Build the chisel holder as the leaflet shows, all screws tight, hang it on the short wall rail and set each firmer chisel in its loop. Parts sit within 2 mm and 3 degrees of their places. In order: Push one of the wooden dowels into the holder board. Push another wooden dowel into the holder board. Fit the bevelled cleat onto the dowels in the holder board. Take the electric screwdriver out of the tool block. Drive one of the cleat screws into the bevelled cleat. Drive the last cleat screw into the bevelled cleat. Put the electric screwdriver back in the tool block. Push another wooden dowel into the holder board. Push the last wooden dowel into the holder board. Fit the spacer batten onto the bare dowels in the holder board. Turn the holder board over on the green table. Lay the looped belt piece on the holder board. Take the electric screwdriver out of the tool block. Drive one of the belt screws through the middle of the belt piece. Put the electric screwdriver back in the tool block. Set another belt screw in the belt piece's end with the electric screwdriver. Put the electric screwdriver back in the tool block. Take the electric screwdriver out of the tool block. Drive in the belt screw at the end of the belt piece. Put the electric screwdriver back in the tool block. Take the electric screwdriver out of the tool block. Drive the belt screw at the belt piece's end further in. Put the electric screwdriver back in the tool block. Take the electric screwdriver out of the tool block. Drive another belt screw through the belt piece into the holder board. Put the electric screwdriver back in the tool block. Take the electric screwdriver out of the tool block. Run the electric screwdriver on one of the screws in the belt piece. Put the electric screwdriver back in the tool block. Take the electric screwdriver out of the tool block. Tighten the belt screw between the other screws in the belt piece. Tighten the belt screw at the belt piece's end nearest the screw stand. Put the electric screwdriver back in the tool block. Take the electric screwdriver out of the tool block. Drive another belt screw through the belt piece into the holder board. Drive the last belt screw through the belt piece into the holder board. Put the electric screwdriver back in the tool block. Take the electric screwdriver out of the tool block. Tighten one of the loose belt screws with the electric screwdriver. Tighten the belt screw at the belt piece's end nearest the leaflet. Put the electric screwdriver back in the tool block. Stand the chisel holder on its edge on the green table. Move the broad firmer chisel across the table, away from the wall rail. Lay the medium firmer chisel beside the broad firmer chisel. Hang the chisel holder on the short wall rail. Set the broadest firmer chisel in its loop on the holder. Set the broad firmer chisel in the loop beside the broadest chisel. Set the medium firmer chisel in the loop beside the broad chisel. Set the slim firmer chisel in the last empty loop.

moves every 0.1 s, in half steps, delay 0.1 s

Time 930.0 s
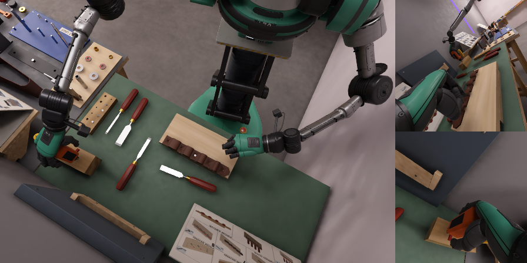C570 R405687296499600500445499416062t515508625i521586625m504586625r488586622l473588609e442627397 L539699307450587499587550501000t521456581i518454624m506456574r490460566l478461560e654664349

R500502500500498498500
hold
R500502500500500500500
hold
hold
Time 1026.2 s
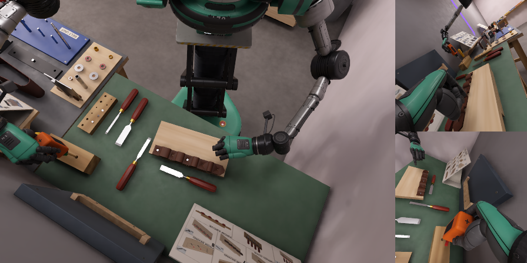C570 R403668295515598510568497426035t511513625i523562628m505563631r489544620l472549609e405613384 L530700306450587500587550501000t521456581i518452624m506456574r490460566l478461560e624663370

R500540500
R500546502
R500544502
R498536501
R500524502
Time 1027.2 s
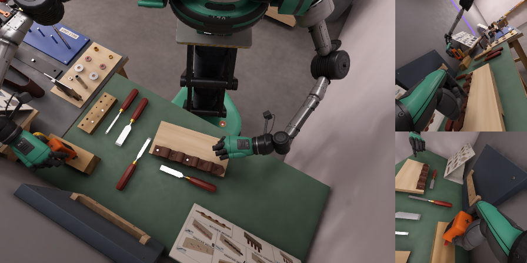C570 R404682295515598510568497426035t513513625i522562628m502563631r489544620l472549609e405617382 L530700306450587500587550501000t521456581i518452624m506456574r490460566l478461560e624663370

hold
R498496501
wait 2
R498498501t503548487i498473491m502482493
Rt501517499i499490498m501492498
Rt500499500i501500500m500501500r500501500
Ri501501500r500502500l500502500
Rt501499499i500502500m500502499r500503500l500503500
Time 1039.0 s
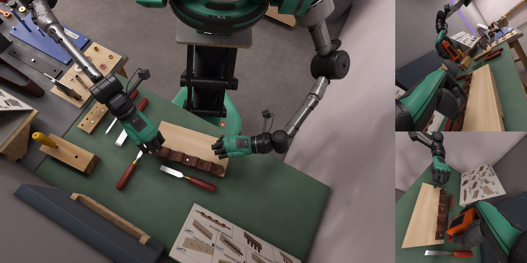C570 R476676308502600500572498430038t515521624i521573625m504574626r488571622l472570609e403611387 L529701308451587500587549501000t521456581i518452624m506456574r490460566l478461560e624664371

R500500502 L479552548499498487500
L486540532500500492500
L495526513
L500516502
L500514502502500500500
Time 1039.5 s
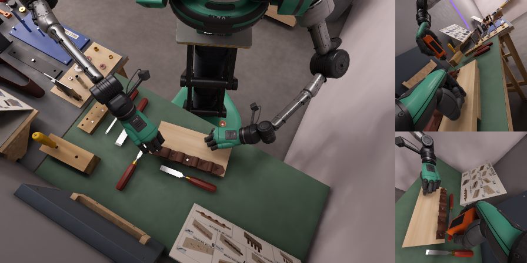C570 R475677308502600500572498430038t515521624i521573625m504574626r488571622l472570609e403611387 L525713317459591499591541502000t521456581i518452624m506456574r490460566l478461560e625665374

hold
Rt500511498i499493499l500502500
Rt500509499m500495500r500498500l500498500
Rt501508499i500495499m500495500
hold
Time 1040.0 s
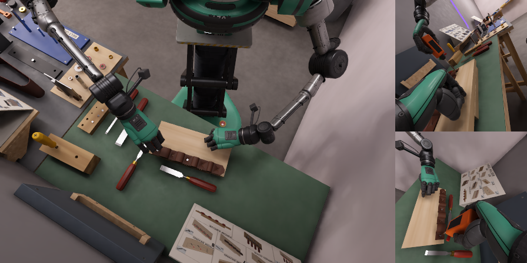C570 R476675308502600499572498430034t515523624i521571625m504572625r488571622l472570609e403611387 L525714318459591500591541502000t521456581i518452625m506456574r490460566l478461560e624666374

Rt500506499
Rt500505499i500497500m500497499
Rt500504499
Rt500505500i500498500
Rt500507500i500497500
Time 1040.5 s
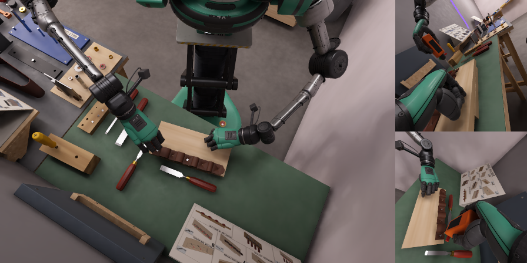C570 R476675308502600499572498430036t515520624i521571625m504571625r488569622l472568609e403611387 L525714318459591500591541502000t521456581i518452625m506456574r490460566l478461560e624666374

Rt500509499i500496499r500499500
Rt500508499
Rt500506499i500497500
Rt502506499
Rt503508499
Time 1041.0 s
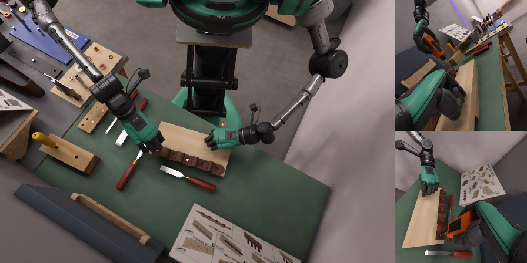C570 R476675308502600499572498430038t512519624i521570625m505574626r487569622l472568609e403611387 L525714318459591500591541502000t521456581i518452625m506456574r490460566l478461560e624666374

Rt503509499
Rt503511499i499497499m499493499
hold
hold
hold
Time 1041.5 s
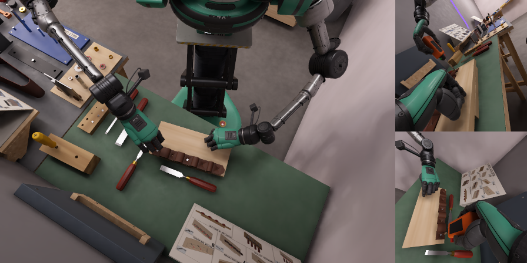C570 R476676308502600500572498431039t512519624i521569625m505575626r487568622l472568609e403611387 L525714318459591500591541502000t521456581i518452625m506456574r490460566l478461560e624666374

hold
Rt504510499
hold
Rt504509499
hold
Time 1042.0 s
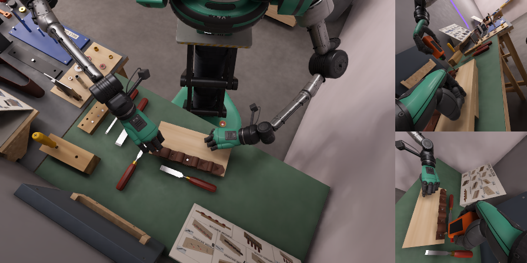C570 R476676308502600500572498431039t511519624i521570625m505575626r487568622l472568609e403611387 L525714318459591500591541502000t521456581i518452625m506456574r490460566l478461560e624666374

Ri500498500
Rt504510499
Rt504511499
Ri500497499
Rt503510499
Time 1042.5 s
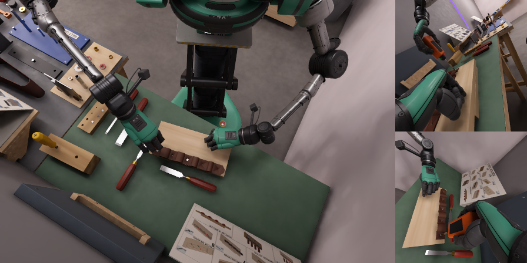C570 R476676308502600500572498431039t512519624i521570625m505575626r487568622l472568609e403611387 L525714318459591500591541502000t521456581i518452625m506456574r490460566l478461560e624666374

R498502500t503508499i500498499
R498486500
R499470498t504510499
R500472498t503511499i499497500
Rt501508499
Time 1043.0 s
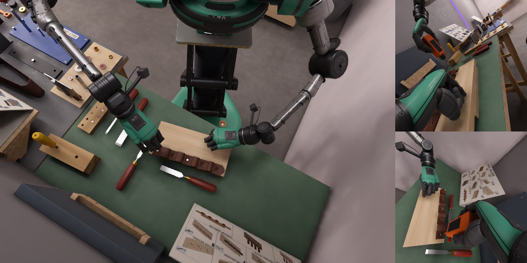C570 R475673308502600500572499430036t514521624i522570625m504572626r487568622l472568609e403611388 L525714318459591500591541502000t521456581i518452625m506456574r490460566l478461560e624666374

R500496500t500505499i500497500
R500502500t500504499
Rt500504500i500498500m500497500
Rt500504500m500498500r500501500
Ri500499500
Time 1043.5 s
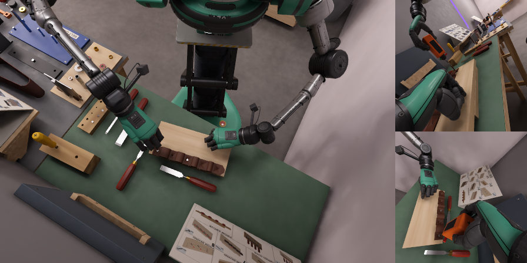C570 R476670308502600500572498430037t514519624i521570625m504571625r488569622l472568609e403610388 L525714318459591500591541502000t521456581i518452625m506456574r490460566l478461560e624666374

Rt502505499
R500506500500500500500
R500500500t503506500 L500496500
R500490500t503510500i500498500m500494499r500499500 L500486500
R498488500t503514499i500496499m500492498r500498499l500498500 L506466485499500504500
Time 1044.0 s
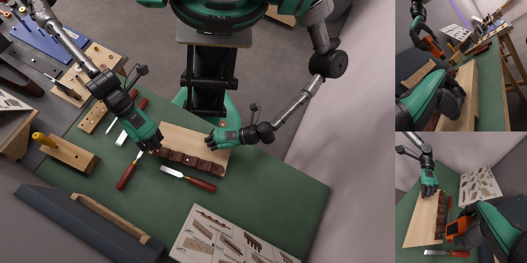C570 R476671308502600500572498431041t513516624i521570626m504575626r487569622l472568609e403610388 L525714318459591500591541502000t521456581i518452625m506456574r490460566l478461560e624666374

Rt500511498i500497499m500493498 L516446467500500510500
Rt498508498i500499499 L524438456499500514500
R502496500t498507499r501499500 L527438453499500514500
Rm500494498 L520456466500500510500
Rt498510499 L507480485
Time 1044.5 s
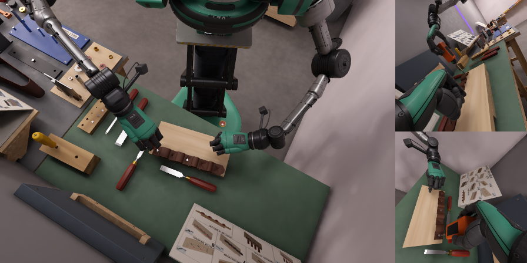C570 R475670308502600500572498430040t515516625i521569625m504574627r487569622l472566609e403610388 L529701310452588499588548502000t521456581i518452625m506456574r490460566l478461560e625663372

Rt497512498m500493498r501498499 L500496498500500502500
Rt497513498m500492498
Rt497514498i500498500m500491498
Rt497515498r501498500
hold
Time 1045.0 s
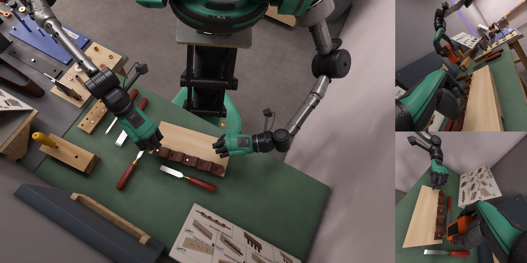C570 R475670308502600500572498430042t514516625i521569625m505576627r487570622l472566609e403610388 L530699308449586499586551502000t521456581i518452625m506456574r490460566l478461560e625663372

Rt498514498
R500496500t499511498i499500500m500491498
R486472499
R467438499t500510499i500501500
R435436495500498500500t499511499i501500500r501497499
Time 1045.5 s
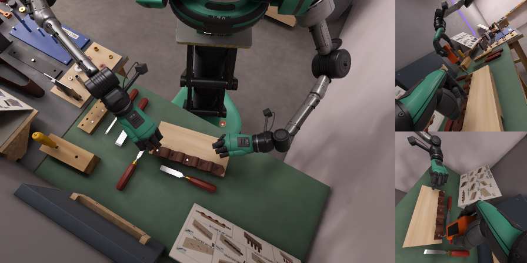C570 R474668308502600500572498430042t513516625i521569625m505576627r487571622l472566609e403610389 L530699308449586499586551502000t521456581i518452625m506456574r490460566l478461560e625663372

R406462491500496500500t499513499i500498500
R388486486502496499500t498513498e491508537
R385492484502496499500t499512498e494506527
R385490484500496500500t499510499i500499500m499492498r501498499e497504520
R384490488500496500500t500509499i500500499e497504512
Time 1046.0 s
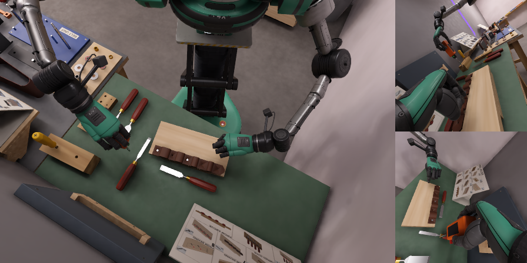C570 R451659305503600500574498432042t514516625i521569625m505576627r487571622l472566609e400611398 L530699308450586499586550502000t521456581i518452625m506456574r490460566l478461560e625663372

R386488488500496500500t500508499i500501500r501499500
R388488488502496500500
R388490486502496500500t499510499i500499500
R388490486500496500500t498511499r501498499
R406502489500496500500
